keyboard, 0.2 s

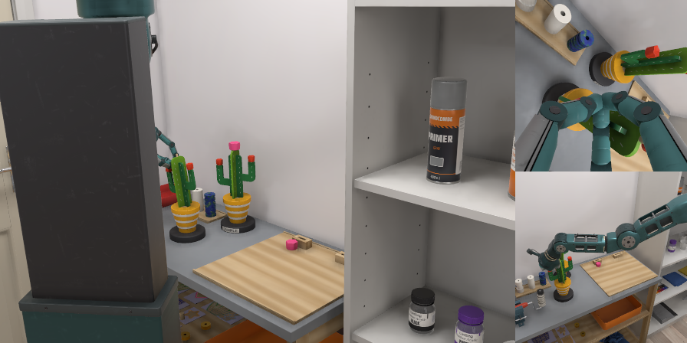R -274 500 1716, 63 73 27, 68 -36 -63, 0, tips 0 -5 152, 6 4 153, -7 4 152. Base. Camera 724, -1 30 95, 100 3 0

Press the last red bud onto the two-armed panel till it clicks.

> z6
